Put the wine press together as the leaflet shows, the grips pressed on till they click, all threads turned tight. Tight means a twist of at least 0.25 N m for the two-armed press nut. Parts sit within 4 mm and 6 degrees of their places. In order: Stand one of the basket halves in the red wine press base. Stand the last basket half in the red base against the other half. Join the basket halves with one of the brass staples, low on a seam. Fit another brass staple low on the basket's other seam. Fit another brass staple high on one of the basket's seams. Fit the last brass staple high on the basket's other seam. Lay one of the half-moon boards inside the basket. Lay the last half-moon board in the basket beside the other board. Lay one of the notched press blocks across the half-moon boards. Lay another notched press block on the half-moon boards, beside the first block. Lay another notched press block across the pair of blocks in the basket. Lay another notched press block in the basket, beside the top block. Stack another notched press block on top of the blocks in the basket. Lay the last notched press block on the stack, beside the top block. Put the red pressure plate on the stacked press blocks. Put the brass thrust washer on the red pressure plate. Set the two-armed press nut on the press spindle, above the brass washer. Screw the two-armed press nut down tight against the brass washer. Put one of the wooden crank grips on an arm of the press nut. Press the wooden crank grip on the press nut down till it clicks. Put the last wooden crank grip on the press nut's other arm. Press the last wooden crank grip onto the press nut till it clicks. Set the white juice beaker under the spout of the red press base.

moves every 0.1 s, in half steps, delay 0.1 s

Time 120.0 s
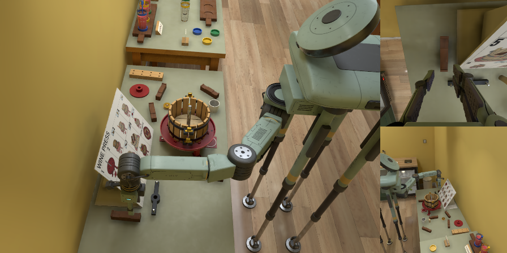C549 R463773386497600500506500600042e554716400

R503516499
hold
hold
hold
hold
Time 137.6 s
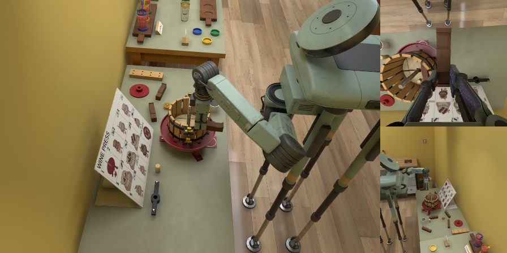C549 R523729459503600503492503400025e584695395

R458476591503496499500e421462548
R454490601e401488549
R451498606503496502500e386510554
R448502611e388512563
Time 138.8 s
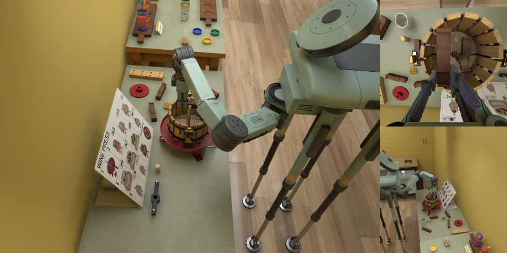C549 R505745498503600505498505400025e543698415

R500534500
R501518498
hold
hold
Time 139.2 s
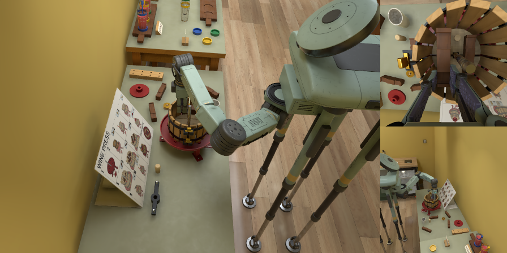C549 R505751498503600505498505400025e543702414

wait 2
R500500500503498499500
R500504500
R500512500
R500518500500498500500
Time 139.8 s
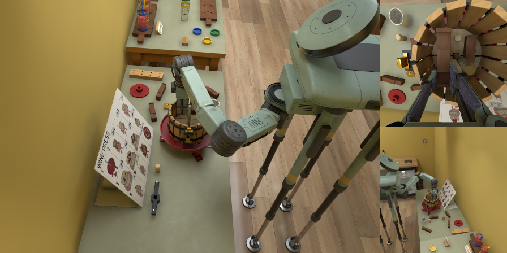C549 R505752498503600506499506400025e543702413

R500530500
R500540500
R502544501
R502542501e500510496
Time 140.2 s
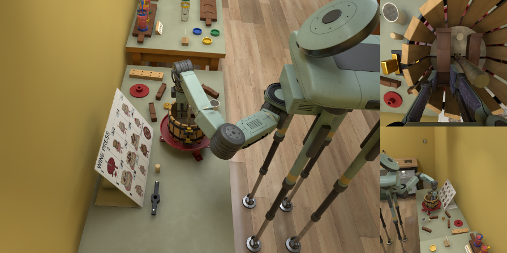C549 R505759498503600506499506400025e542705413

R500534500e499508497
R500522500
R500514500
hold
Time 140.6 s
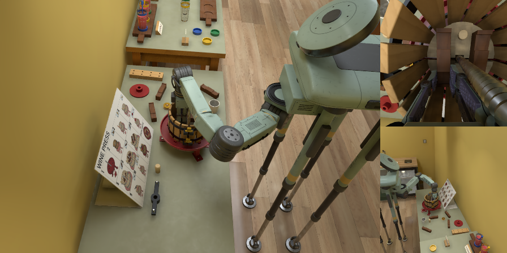C549 R505766498503600506499506400025e542708412

hold
R501500498
R500500496
hold
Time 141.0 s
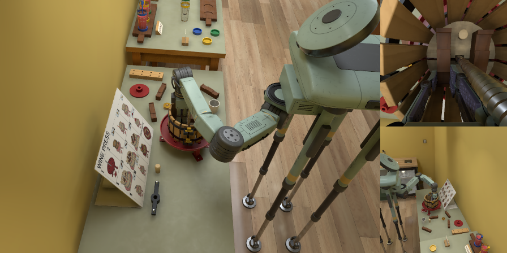C549 R506766498503600506499506400025e542708412

R499500497
R500502500
R500504500
R501504503
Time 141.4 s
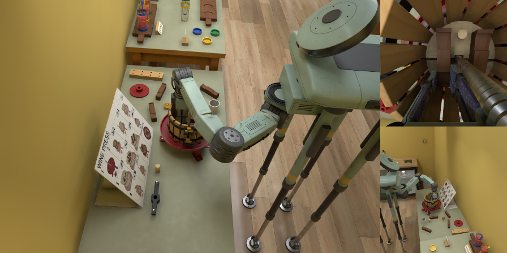C549 R505766497503600506499506400025e542708412

hold
hold
hold
R500500500500500500510
R500500500500500500504
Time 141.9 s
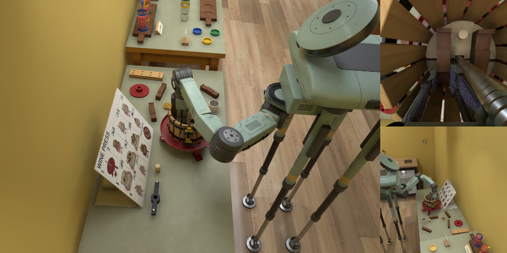C549 R505767498503600506499506400025e542708412

hold
hold
R500494500
R500482500
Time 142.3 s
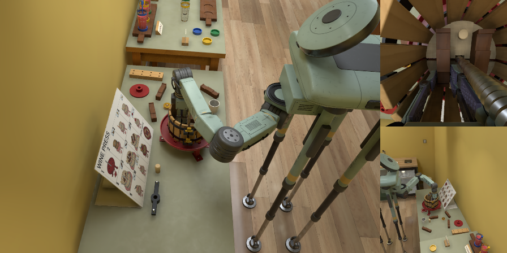C549 R505767498503600506499506400030e542708412

R498460499
R498434499
R501420498
R501412498
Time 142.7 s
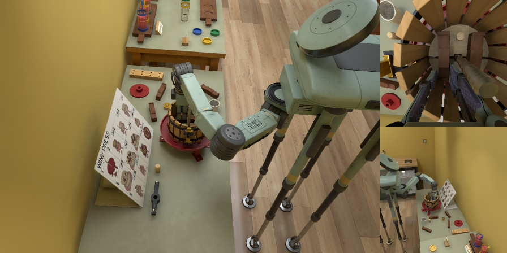C549 R505758498503600506499506400030e543705413

R502410501
R502414504500498500500
R512432522500482500513
R531464552498456499500e487470532
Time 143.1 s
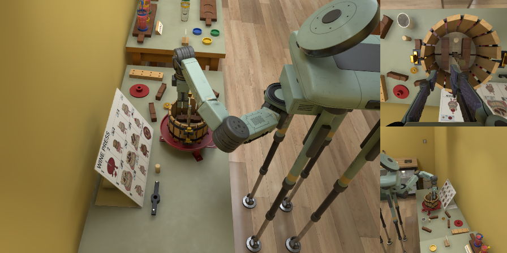C549 R506739498502600506500506400030e544697415

R546490578498438499500e469486542
R551504588498430499500e455500550
R551512585499428497500e447512554
R548524582499426497500e450512558
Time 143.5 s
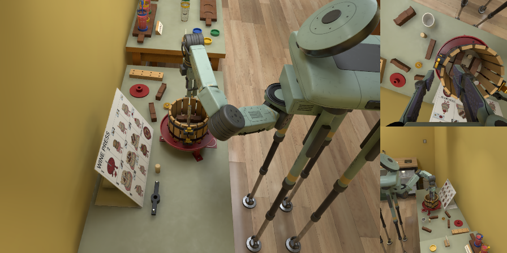C549 R514735512500600506539505408043e539693424

R546536578499426497500e454510559
R547548576501424498500e457514563
R545556575501424498500e451530568
R542558573501426498500e455528573
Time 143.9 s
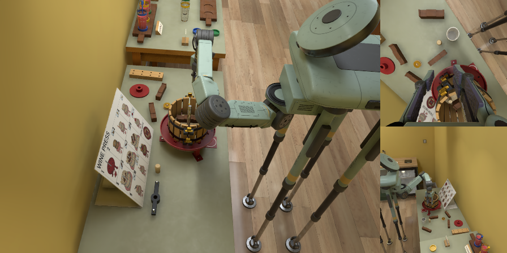C549 R525742529499600505581504442043e529695437

R543558571499426497500e460522579
R543558571501426498500e468516579
R543558571501428498500e476508581
R543558571501428498500e476518584
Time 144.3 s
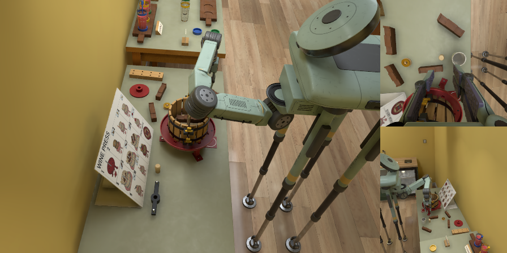C549 R534755545498600503600503494043e520700454

R544558574502424497500e480522589
R543558571504426498500e490510585
R541554567503430499500
R538548561501438498500
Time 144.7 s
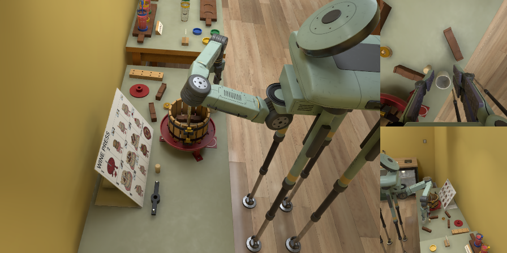C549 R543768560498600502589501546042e516703473

R527536547501452498500
R516524531503468499500
R508512517503482499500
hold
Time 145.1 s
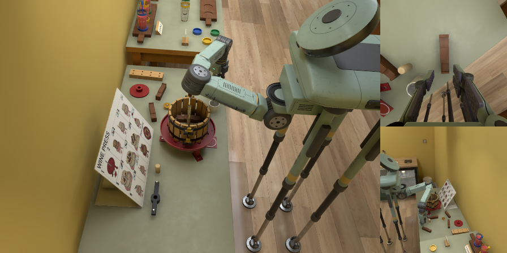C549 R550776571498600502567500575043e517702487

hold
hold
hold
hold
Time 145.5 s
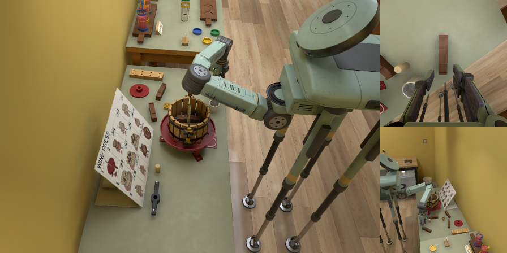C549 R550777572498600502564500577043e517703488

R500512500
R500526500
R501544498500502500500
R499554497
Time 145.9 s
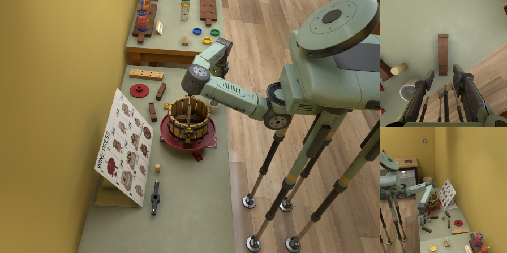C549 R550780572498600502564499576043e517704488

R500552500
R500546500499500502500
R500536500
R500524500
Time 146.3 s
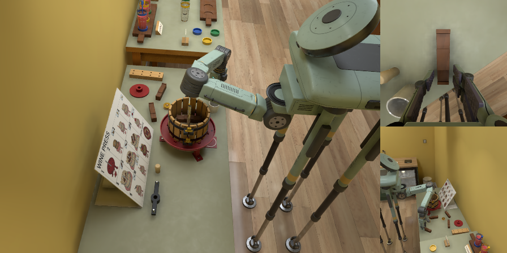C549 R550791571498600502565500576043e515709490

R500512500
hold
hold
R500500500500500500460
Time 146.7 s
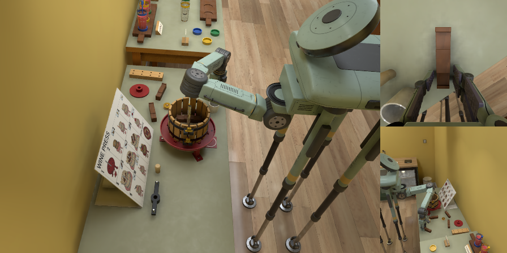C549 R550794571497600502565500576043e515710491

R500500500500500500460
R500500500500500500460
hold
hold
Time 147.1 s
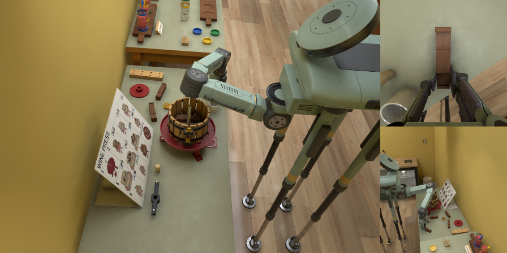C549 R550794571497600502565500576026e515710491

hold
hold
hold
hold
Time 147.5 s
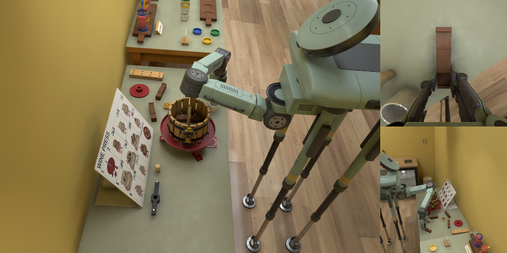C549 R550794571497600502565500576025e515710491

hold
R500488500
R500472500
R499450497
R495436492500502500500
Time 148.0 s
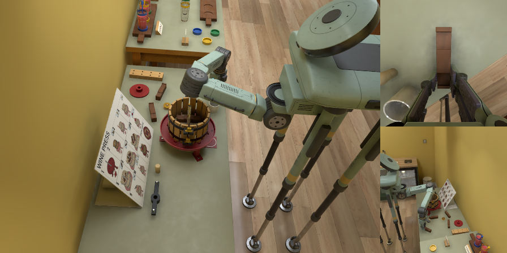C549 R550791571498600502565500576025e515709490

R485426474500508500500
R476426452498514499500
R469428436497520501500e497496421
R464426428499522502500e495516412
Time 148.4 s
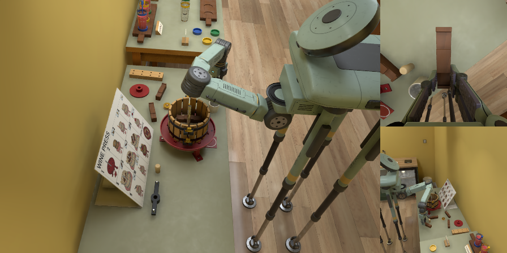C549 R547776566498600502569500572025e516702481

R462426425499522502500e504508411
R460426421497522501500
R461426422496524502500
R460426424496524502500
